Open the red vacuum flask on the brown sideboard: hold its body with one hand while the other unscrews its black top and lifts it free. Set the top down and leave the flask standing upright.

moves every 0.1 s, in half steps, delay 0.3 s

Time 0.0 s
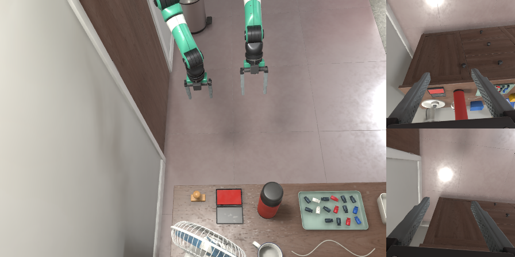C561 R476779439500600500600500498080e457674478 L533778438499588452600500498080e535693521

hold
R499504466482502493500 L493488488488500501500
R494506412457506482500 L483470470471500504500
R485500362433510473500 L472448456452500509500
R473478336416512470500 L467428449441500511500
R463448330407512472500 L467410449438500514500
R453416340402514476500 L467394449435500516500
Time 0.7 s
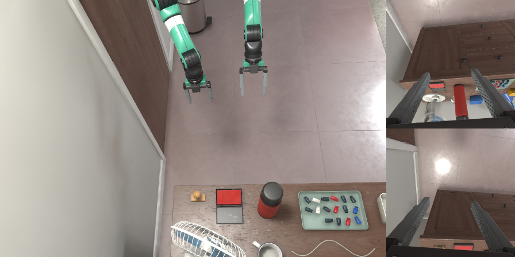C561 R475779431506599486600494497080e455676481 L531775435498583444600501498080e535693522

R458382357400512477500 L472366446428500517500
R477350382399508475500 L480328440416500515500
R490344413409502478500 L480304443412504516500
R482368446431500484500 L461306451418510521500
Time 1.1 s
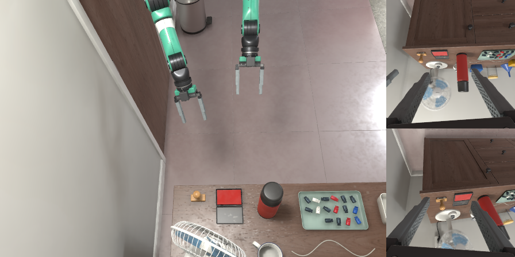C561 R469770403517577438597476497080e447681485 L526759426492557418600508496080e535693529

R471400467453496490500 L438322467431522524500
R469416478465494493500 L422336476440530527500
R477418482470488493500 L415342486446538525500
R487412482471486494500 L410344492450544523500
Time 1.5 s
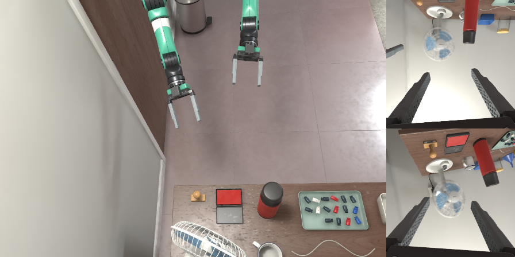C561 R466747389523537410594466510080e443685491 L521728417486511402598515488080e536693532

R495410486474482495500 L405348503453550520500
R503404488476478498500 L404350512455554516500
R509402488478476501500 L401356521457560512500
R513404490481474504500 L398360534459566505500
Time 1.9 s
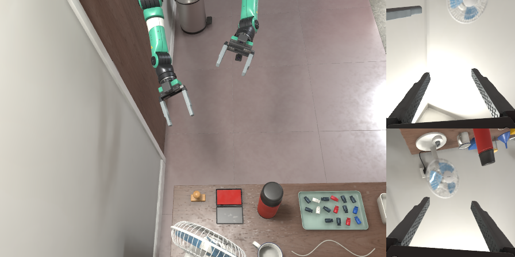C561 R463732386530519406591466522080e439687494 L507701415466478409590521461080e536693529

R516406491484474509500 L398370544460572497500
R514410492488474511500 L402386553466578488500
R508414491492476516500 L412408556472578476500
R500422490497482520500 L426434555480576463500
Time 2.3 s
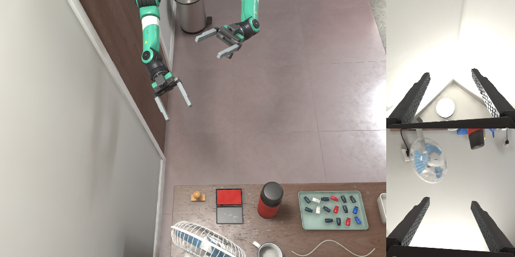C561 R464716384543508410587470539080e436688496 L489676419440454434569513428080e535693520

R487426490502488523500 L441460549486568451500
R472432486507496527500 L462486536495560439500
R452434483509504528500 L486506521502548429500
R432434479511516529500 L510522503509536421500
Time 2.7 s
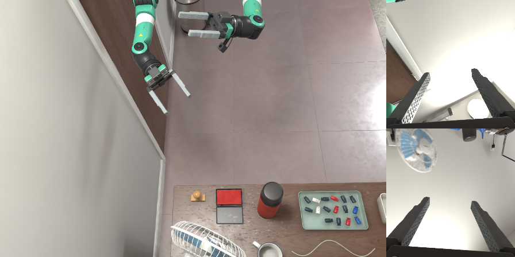C561 R465701382554509416584481551080e434687495 L474660429413458476530493405080e534692505

R409430478513528528500 L533530488515522419500
R386422480512542523500 L555532474519508418500
R388428484509542518500 L559526471519498428500
R424452492506530511500 L543516481
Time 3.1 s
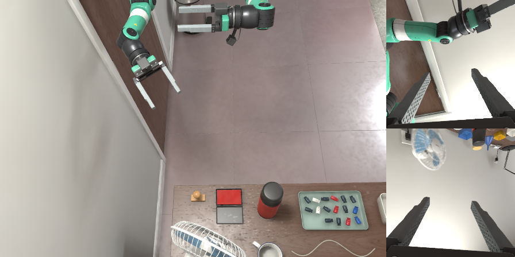C561 R457690379548522415588492548080e432686492 L472662432400497502498489401080e535686488

L518508491506498481500
hold
hold
hold
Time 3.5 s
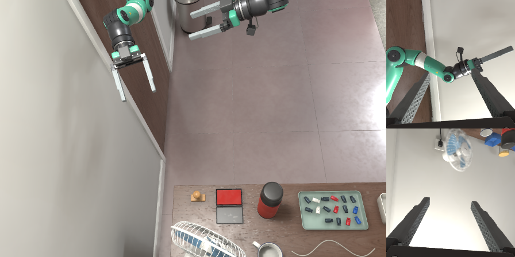C561 R441678377527531409596500528080e430684488 L481666428406533504496500400080e538677475

hold
hold
R502502499
hold
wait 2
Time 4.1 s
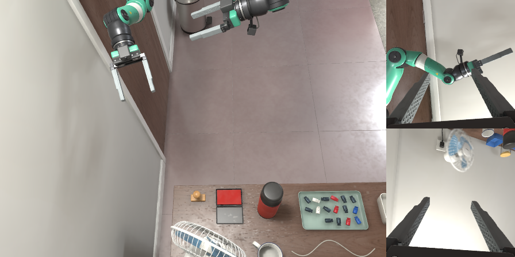C561 R440678377526531409596500527080e430684488 L481666428406534504495500400080e538677475

hold
B505507506
B512520516
B521534528
B526544535
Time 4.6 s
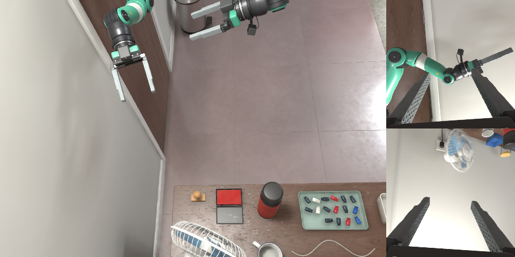C561 R441679377526531409596500527080e430684488 L481666428406534504495500400080e538677475

B528545537
B524540532
B517527523
B508514511
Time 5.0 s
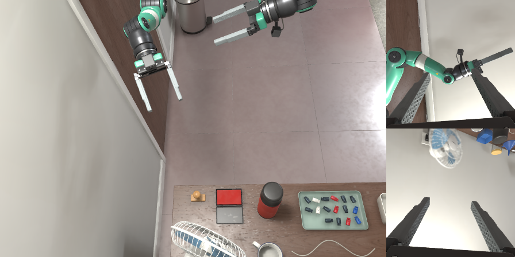C561 R466679365533531411594500535080e444684478 L502666420406534497503500400080e552677471

B508510510
B515518517
B526532529
B533541536
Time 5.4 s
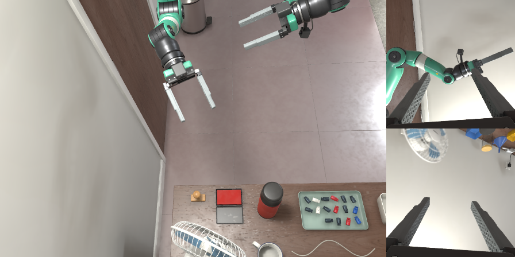C561 R485679358538531413592500540080e460684467 L518666414406534492509500400080e568677468

B533542537
B528535532
B518522521
hold
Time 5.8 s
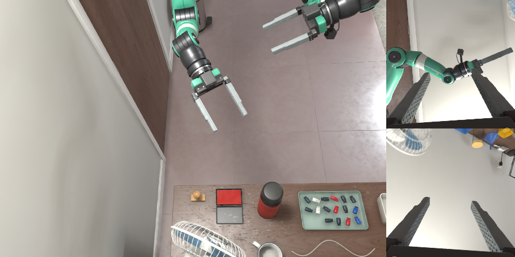C561 R511679348545531416588500547080e474684457 L539666407407534484517500401080e582677465

hold
hold
hold
hold
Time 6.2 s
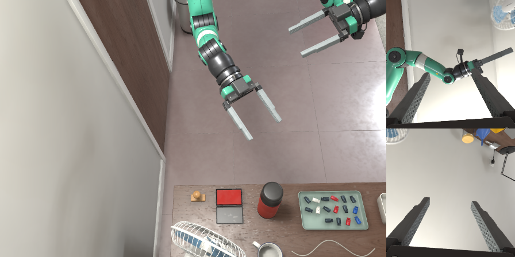C561 R527679343549531419586500552080e489684448 L553666403408534480522500402080e596677463

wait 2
R500502500 L500502500
R500508500e500508500 L500508500e500508500
R500516500e500516500 L500516500e500516500
R500524500e500526500 L500524500e500526500
R500532500e500532500 L500532500e500532500
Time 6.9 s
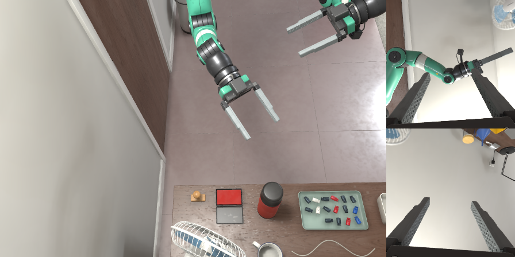C561 R527679343549531419586500552080e488684448 L552666403408534480522500402080e595677463

R500540500e500540500 L500540500e500540500
R500548500e500546500 L500548500e500546500
R500554500e500552503 L500554500e498552501
R500560500e500554503 L500560500e500554503
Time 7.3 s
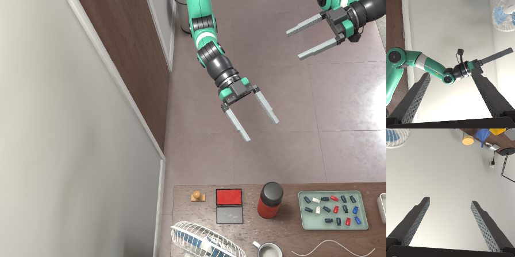C561 R527682343549531419586500552080e488688448 L552670403408534480522500402080e595681463

R500562500e500554503 L500562500e498556504
R500558500e500554503 L500558500e500554503
R500554500e501552502 L500554500e500552500
R500552500e500552500 L500552500e500552500
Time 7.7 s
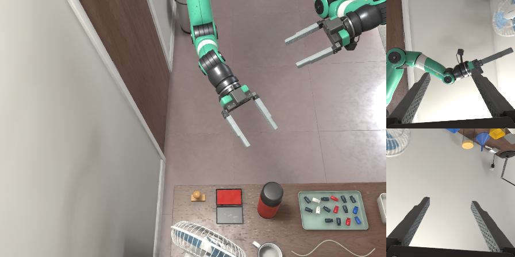C561 R527691343549531419586500552080e488696448 L552679403408534480521500402080e595689464

R500552500e500552500 L500552500e500552500
R500550500e500552500 L500550500e502552499
R500550500e500552500 L500550500e502552499
R500552500e500552500 L500552500e500552500
